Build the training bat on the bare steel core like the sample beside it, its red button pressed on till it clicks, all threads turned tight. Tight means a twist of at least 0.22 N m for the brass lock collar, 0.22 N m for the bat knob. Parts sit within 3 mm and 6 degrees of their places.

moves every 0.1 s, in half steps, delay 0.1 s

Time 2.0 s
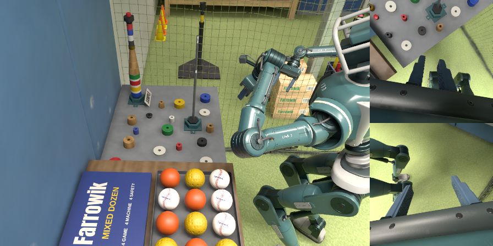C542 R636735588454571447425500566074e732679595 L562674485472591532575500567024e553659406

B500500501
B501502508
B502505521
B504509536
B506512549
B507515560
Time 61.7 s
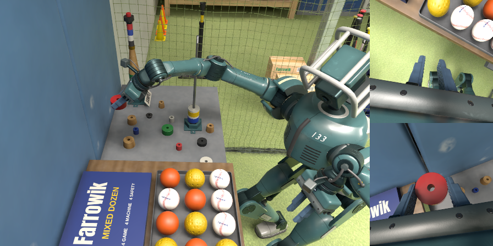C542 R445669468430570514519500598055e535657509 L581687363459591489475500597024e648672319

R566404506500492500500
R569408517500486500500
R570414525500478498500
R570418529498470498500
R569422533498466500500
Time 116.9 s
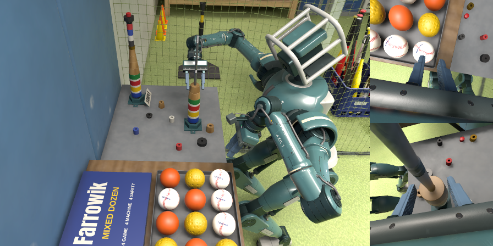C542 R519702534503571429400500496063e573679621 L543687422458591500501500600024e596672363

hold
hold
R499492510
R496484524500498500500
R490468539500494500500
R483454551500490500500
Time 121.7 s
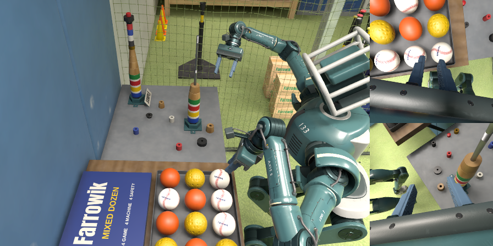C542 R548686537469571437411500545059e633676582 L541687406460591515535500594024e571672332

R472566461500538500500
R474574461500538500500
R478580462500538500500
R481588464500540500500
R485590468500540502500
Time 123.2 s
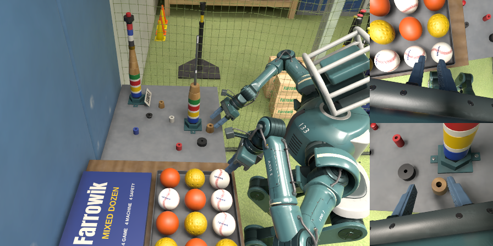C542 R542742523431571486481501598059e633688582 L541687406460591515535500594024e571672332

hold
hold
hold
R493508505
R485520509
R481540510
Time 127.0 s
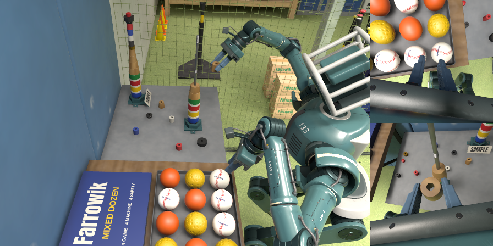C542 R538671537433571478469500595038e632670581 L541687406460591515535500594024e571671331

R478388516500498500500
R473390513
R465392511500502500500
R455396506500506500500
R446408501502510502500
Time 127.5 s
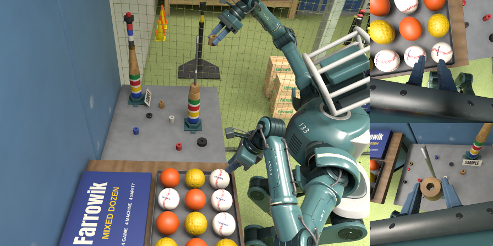C542 R532642541434571477468501595038e619655574 L541687406460591515535500594024e571672331

R440426496502512502500
R442460495
R448492493500502502500
R460516494500496502500
R474524494500492500500
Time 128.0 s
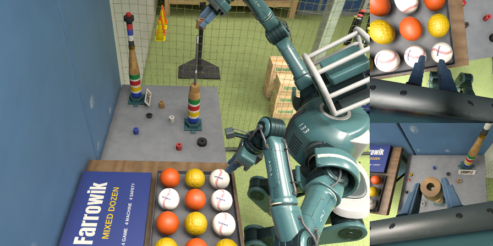C542 R518627540432571481473500596038e606643560 L541687406460591515535500594024e571672331

R488518497500492500500
hold
hold
hold
hold
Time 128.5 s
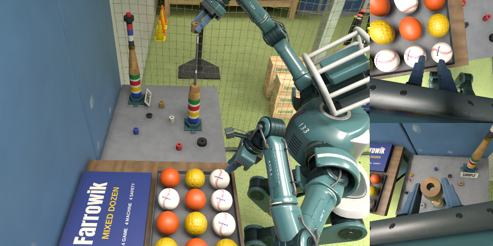C542 R515630539433571478469500595038e604645560 L541687406460591515535500594024e571672331

R502500496
R505502490
R507502489
R505502490
R505502490
R505502488
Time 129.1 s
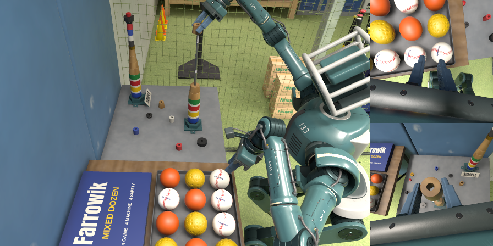C542 R516631537433571478469500595038e604645561 L541687406460591515535500594024e571672331

R505502488
R503506492
R502508498
R500512500e509502507
R500512500
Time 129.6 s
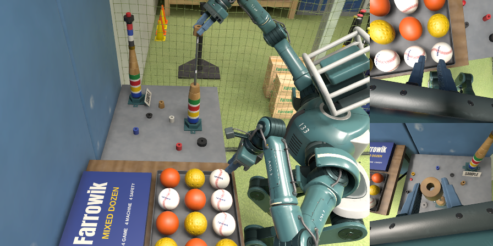C542 R517632535433571478469500595038e605646562 L541687406460591515535500594024e571672331

R500510500
R500512500
R500510500
hold
hold
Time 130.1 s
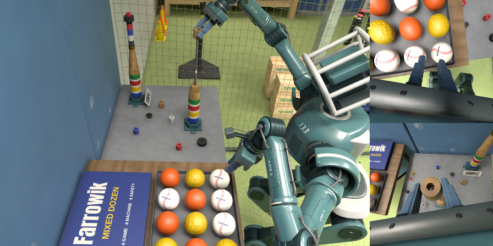C542 R517635535433571478469500595038e606647563 L541687406460591515535500594024e571672331

R500500500
hold
R500508500
R500520500
R500542500
R500566500
R500588502
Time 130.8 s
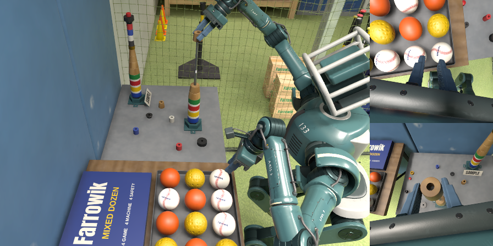C542 R517639535433571478469500595038e607650566 L541687406460591515535500594024e571672331

R500602502
R500608500
R502610500
R502610500
R502608500e526540521
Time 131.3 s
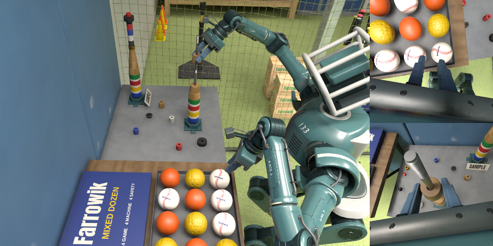C542 R517665535433571478469500595038e613663574 L541687406460591515535500594024e571672331

R500602500e525534516
R500588500e517530512
R502568500e513526509
R502544500e508514505
R502526500500500500521
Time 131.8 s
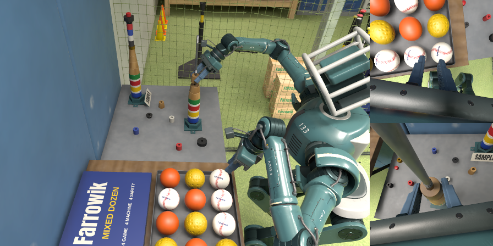C542 R517689535433571478469500595038e619672578 L541687406460591515535500594024e571672331

R500512498
hold
hold
hold
hold
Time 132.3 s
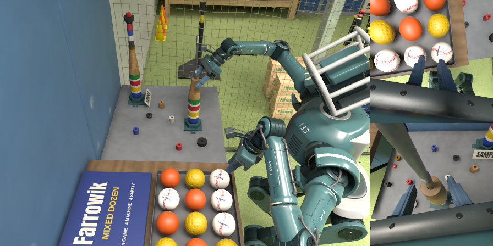C542 R517693535433571478469500595059e620674579 L541687406460591515535500594024e571672331

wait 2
R512500505
R525502514
R539508530
R544518542
R537530560
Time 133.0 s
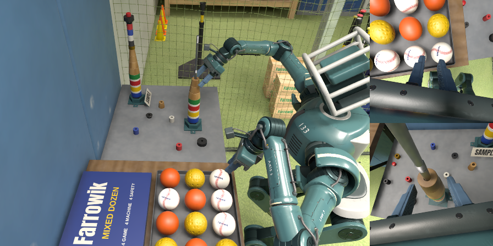C542 R521694538433571478469500595059e625675580 L541687406460591515535500594024e571672331

R519540572
R500550580498498498500
R482556581498496498500
R467560577500496500500
R457562570
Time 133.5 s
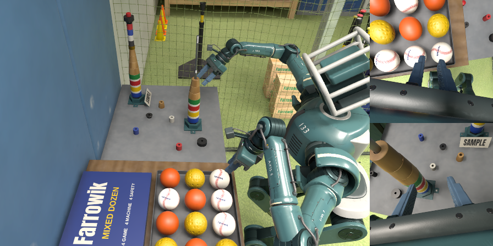C542 R525704557433571477467501595059e634680582 L541687406460591515535500594024e571672331

R456560560500502500500
R457554548500504500500
R467540533502506500500
R478524520502508500500e484498495
R489510509
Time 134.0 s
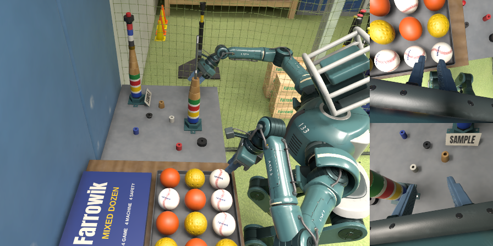C542 R514719571433571477469501595059e626684581 L541687406460591515535500594024e571672331

hold
hold
hold
B501500500
B509503501
B523509503
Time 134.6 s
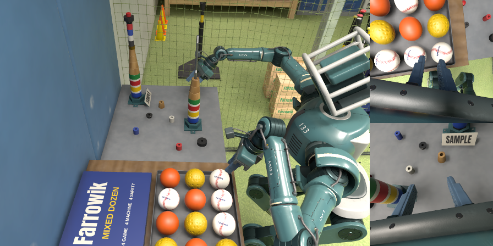C542 R513720572433571480471500596059e625683581 L541687406460591515535500594024e571672332

B536515505
B540517506
B535515505
B521509503
hold
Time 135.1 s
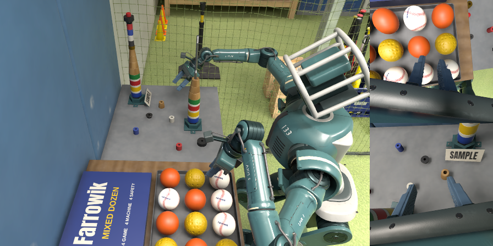C542 R494720567433571478469500595059e606683578 L524687401460591514533500594024e556672328

hold
hold
hold
hold
hold
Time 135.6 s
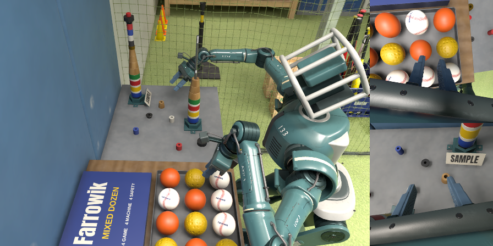C542 R492720567433571478469500595059e604683578 L523687401460591514533500594024e555672327

R498506504500504500492
R495512508500510500500
R491524513500518500500
R484534519500524500500
R474550522500530500500
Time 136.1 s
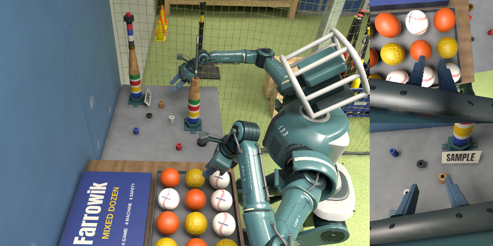C542 R490724569431571484478500598051e604683578 L523687401460591514533500594024e555672327

R465560525500534500500
R460566522502532500500
R462564518502526500500
R471550509500518502500
R484536504500512502500
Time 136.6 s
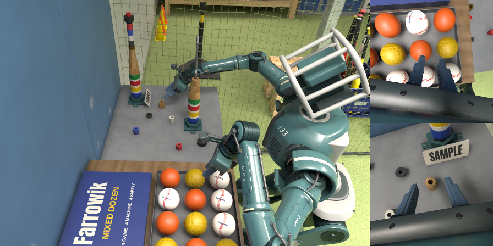C542 R481739574430571503504500600051e595687575 L523687401460591514533500594024e555672327

R492516501500506500500
hold
hold
hold
hold
hold
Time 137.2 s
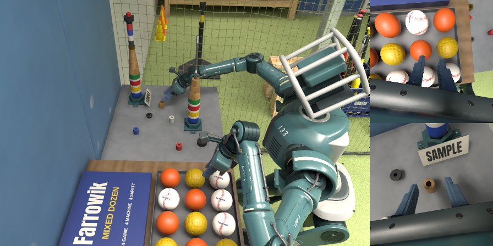C542 R480742574430571505508500600051e592688574 L523687401460591514533500594024e555672327

R492510497
R482522494
R475538492
R475548492
R485546493
R494536497
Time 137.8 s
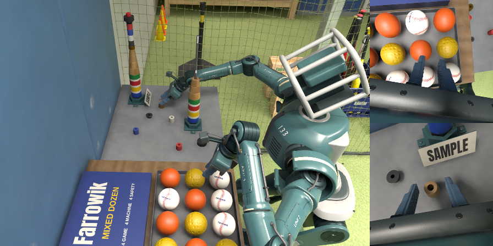C542 R475749573430571505507500600051e587691571 L523687401460591514533500594024e555672327

R498518500
R500508500
hold
R500500500500500500467
hold
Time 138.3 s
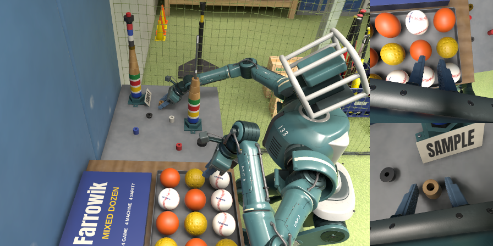C542 R474754572430571505508500600051e585694570 L523687401460591514533500594024e555672327

hold
hold
hold
hold
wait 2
R500484500e502486502
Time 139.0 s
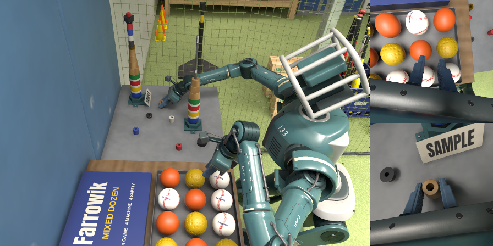C542 R474754572430571505508500600031e585694570 L523687401460591514533500594024e555672327

R502466500
R506440501
R510420501500498500500
R512400501500496500500
R518394500500494500500
